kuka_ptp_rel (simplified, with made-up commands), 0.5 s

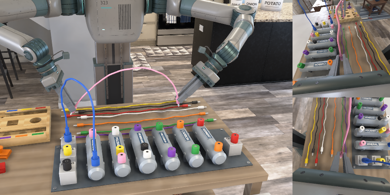R joints 91 57 -106 110 -80 55 -37, 564 -234 125, 4 41 -91, 99 -11 -1, 13. L joints 83 55 -97 96 -54 51 -65, 613 194 152, 2 -71 -71, -100 -3 1, 13. Torso joints 795. Base. Camera 1650 -176 692, -88 19 -44, 21 98 2

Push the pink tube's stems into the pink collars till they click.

R: PTP_REL {A1 -11.63, A2 2.76, A3 9.45, A4 -5.30, A5 21.97, A6 -12.40, A7 -20.35}
R: GRIP(0.0)
L: PTP_REL {A1 -0.75, A2 -12.58, A3 1.44, A4 -10.36, A5 3.48, A6 -9.19, A7 4.58}
L: GRIP(0.1)
SET_torso({t1 -1.8})
